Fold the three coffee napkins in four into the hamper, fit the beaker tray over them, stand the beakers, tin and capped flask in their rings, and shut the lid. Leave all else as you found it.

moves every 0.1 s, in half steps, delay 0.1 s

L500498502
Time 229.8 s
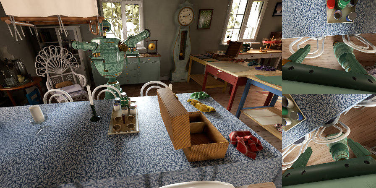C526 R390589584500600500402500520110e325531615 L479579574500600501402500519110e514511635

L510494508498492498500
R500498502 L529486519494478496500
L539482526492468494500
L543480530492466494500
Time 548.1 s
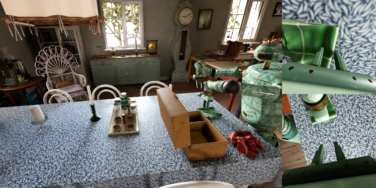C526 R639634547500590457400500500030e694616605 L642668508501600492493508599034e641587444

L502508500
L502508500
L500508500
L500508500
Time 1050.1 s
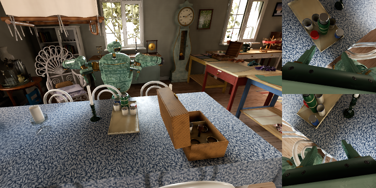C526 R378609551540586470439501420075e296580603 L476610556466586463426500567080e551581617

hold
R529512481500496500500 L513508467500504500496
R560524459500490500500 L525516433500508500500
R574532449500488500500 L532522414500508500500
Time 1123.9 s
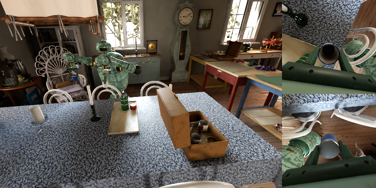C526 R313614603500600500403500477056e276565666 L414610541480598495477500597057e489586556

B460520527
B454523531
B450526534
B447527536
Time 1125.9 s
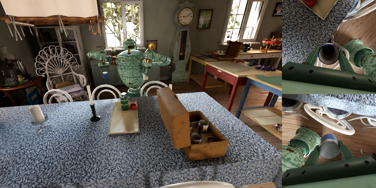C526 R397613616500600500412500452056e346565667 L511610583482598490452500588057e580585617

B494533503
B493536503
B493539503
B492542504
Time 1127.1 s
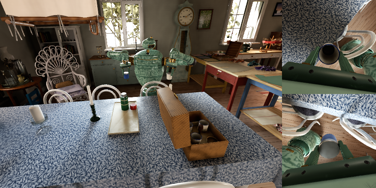C526 R458613609500600500414500449056e402565658 L573610579483598490449500586057e638585616

B488560505
B488560506
B488560506
B488560505
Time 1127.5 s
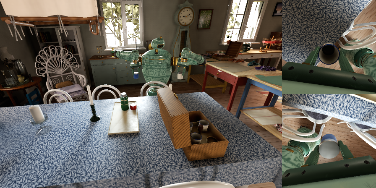C526 R486613606500600500415500448056e429565654 L601610579483598489447500585057e665585617

B488560505
B489560506
B489559506
B489558505
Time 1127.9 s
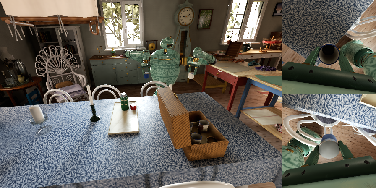C526 R518613604500600500416500446056e463565651 L633610579483598489446500584057e700585618

B489557505
B489555505
B490553505
B490552504
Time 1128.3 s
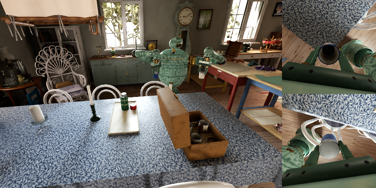C526 R541613603500600500416500445056e482565649 L657610579483598489445500583057e720585619

B491549504
B491546504
B491544504
B492541504
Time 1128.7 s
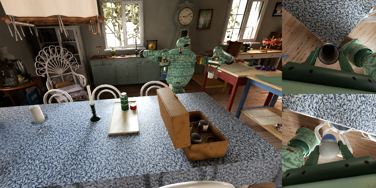C526 R566613602500600500417500444056e510565647 L682610579483598488443500583057e747585620

B493537504
B494534503
B494531503
B495527502
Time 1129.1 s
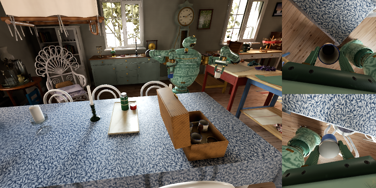C526 R582613601500600500418500443056e526565646 L698610580483598488443500582057e764585622

B496523502
B496520502
B497516502
B498512501
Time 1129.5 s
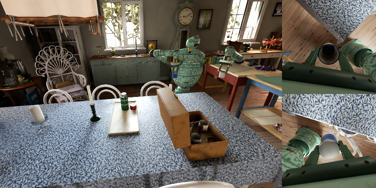C526 R591613601500600500418500443056e533565645 L707610580483598488442500582057e771585622

B498507500
B499503500
B500503498
B500506493
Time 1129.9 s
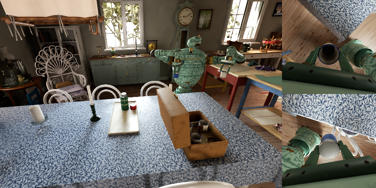C526 R593613601500600500418500443056e537565645 L710609580483598488442500582057e775585622

B499511487
B499517481
B499522474
B498527468
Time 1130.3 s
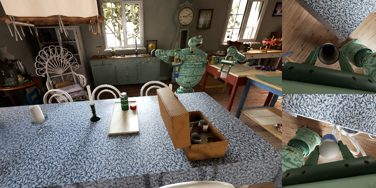C526 R594613603500600500416500446056e539565649 L710609578483598489446500584057e776585618

B498532463
B498536458
B498541453
B498545449
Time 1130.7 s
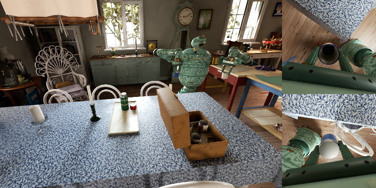C526 R597613609500600500410500456056e547565660 L708610571482598491456500590057e779585604

B499549445
B499552440
B498555437
B498557434
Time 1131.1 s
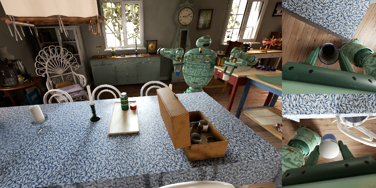C526 R602613618500600500404500472056e561565676 L705610560480598494472500596057e781585582

B499559432
B499561430
B498563428
B498563427
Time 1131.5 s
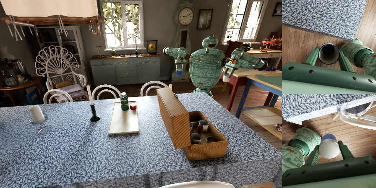C526 R609613626500600500400500493056e581565692 L699610549480598498492500600057e777585555

B499563427
B499563428
B499563429
B499562430
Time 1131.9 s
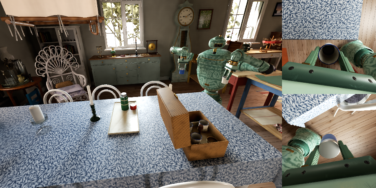C526 R620613634500600500401500515056e606565704 L690610539480598503514500599057e768585528

B498560431
B498557433
B499555437
B499553440
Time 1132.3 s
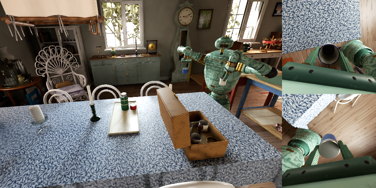C526 R630613639500600500406500534056e631565710 L680610532481598507534500594057e754585505

B498549444
B498545448
B498542452
B498538457
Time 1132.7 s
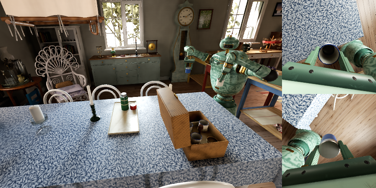C526 R639613641500600500413500549056e653565711 L671609527482598510549500587057e739585488

B498533462
B499528468
B499523473
B499518479
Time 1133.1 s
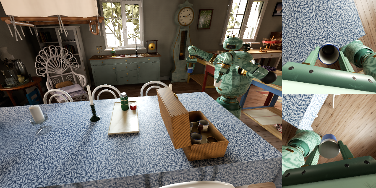C526 R645613641500600500419500558056e668565709 L665610525483598512558500581057e727585478

B499512486
B499507492
B500504497
B501505500
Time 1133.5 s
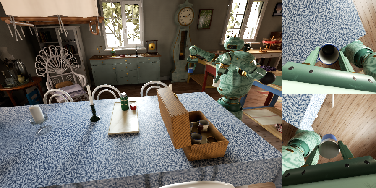C526 R648613642500600500421500562056e673565709 L662610524484598512561500579057e722585474

B502509500
B503516500
B504523500
B505528499
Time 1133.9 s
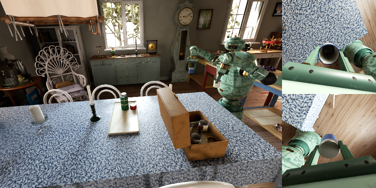C526 R647613636500600500421500562056e673565704 L662609519484598512561500579057e721585470

B505534499
B506540499
B508545499
B509550499
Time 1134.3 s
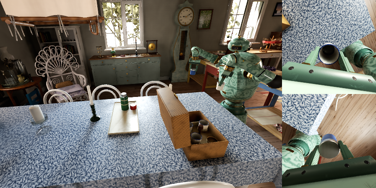C526 R647613621500600500421500562056e673565690 L661609504484598512561500579057e720585456

B509554498
B510558498
B511562498
B511565498
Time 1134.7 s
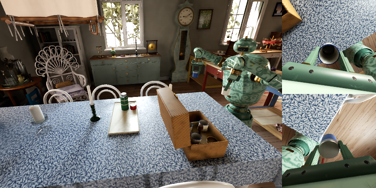C526 R646613597500600500422500562056e672565667 L660609480484598512562500579057e719585433

B511568498
B512570498
B512572498
B512573498
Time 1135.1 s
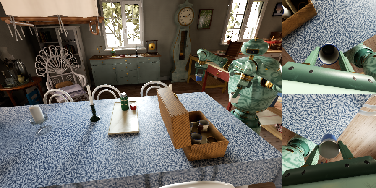C526 R644613564500600500422500563056e671565631 L657610447484598513562500578057e716585396

B512573498
B512573498
B513572498
B513571498
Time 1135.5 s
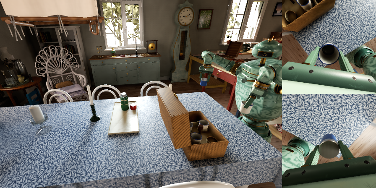C526 R643613533500600500422500563056e670565600 L655610415484598513563500578057e713585364

B512570499
B511568499
B511565498
B510562498
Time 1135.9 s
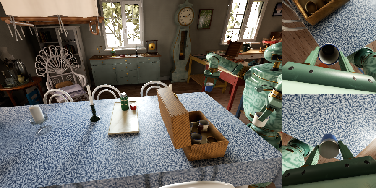C526 R641613507500600500423500563056e669565577 L653610389484598513563500578057e711585342

B510558498
B509554498
B508550499
B508545499
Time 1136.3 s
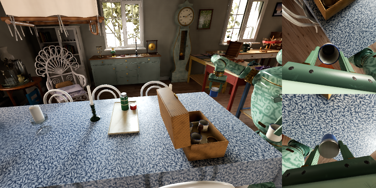C526 R640613483500600500423500564056e668565552 L651610365484598513564500577057e709585317

B507540499
B506534499
B505528499
B504523500
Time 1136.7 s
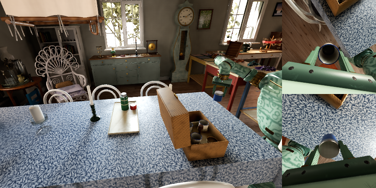C526 R639613467500600500423500564056e667565535 L649610349484598513564500577057e707585299

B502517500
B501510500
hold
hold
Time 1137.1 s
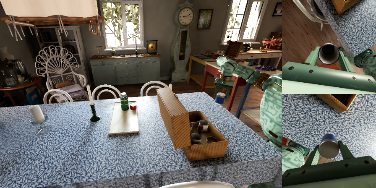C526 R638613460500600500423500564056e666565527 L649610343484598513564500577057e707585291

hold
hold
hold
hold
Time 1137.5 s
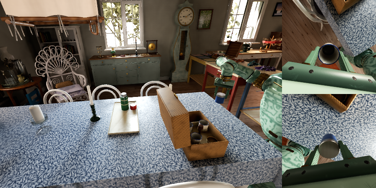C526 R638613461500600500423500564056e666565527 L649610343484598513564500577057e707585291

L477502527
L454506554
L443508569
L443508567
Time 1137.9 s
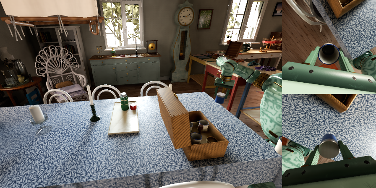C526 R638613461500600500423500564056e666565527 L643611350485598513564500577057e700585294

L445508565500498502500
L445508565
L443508567
L443508567
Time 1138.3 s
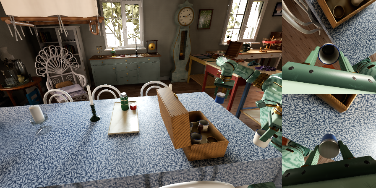C526 R638613461500600500423500564056e666565527 L629613366485598512563500578057e682583308

L443508567
L443508567
L445508567
L445510563500498502500
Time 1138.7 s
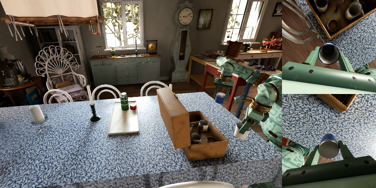C526 R638613461500600500423500564056e666565527 L618615379485598512563500578057e673583318

L452516550
L460522536e472522547
L463524528
L463526528
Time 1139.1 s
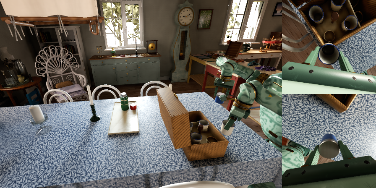C526 R638613461500600500423500564056e666565527 L607620389484598512563501578057e664587333

L461526530
L465526526
L477528515
L490530506
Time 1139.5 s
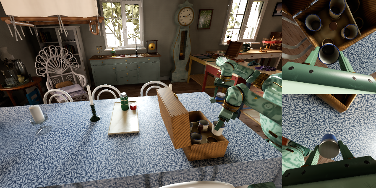C526 R638613461500600500423500564056e666565527 L601625395484598512563501578057e661589340

L498532502
L500532502
L500532502
L500528502
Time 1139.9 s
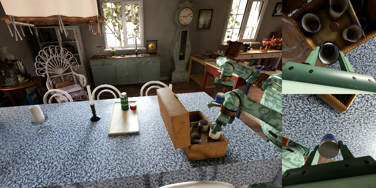C526 R638613461500600500423500564056e666565527 L600633395484598512563501578057e661595341

L500516500
L500504500
hold
hold
L502500500
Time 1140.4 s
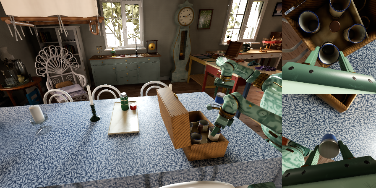C526 R638613461500600500423500564056e666565527 L599635395484598512563501578057e661596341

L500506498
L500508498
L500506500
L502504500
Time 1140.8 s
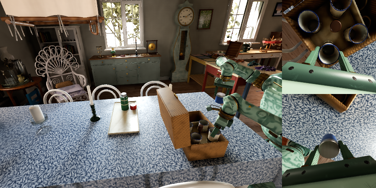C526 R638613461500600500423500564056e666565527 L599637395484598512563501578057e661597341

L502506500
L502506500
L502504500
L502504500
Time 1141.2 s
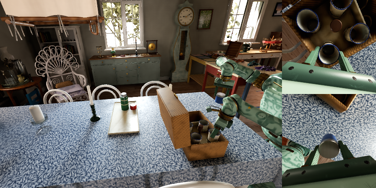C526 R638613461500600500423500564056e666565527 L599639395484598512563501578057e661598341

L500506500
L500506500
L502504500
L502504500
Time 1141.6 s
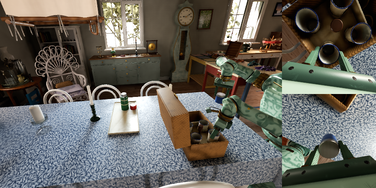C526 R638613461500600500423500564056e666565527 L599640395484598512563501578057e661599341

L502506500
L502506500
L502504500
L502504500
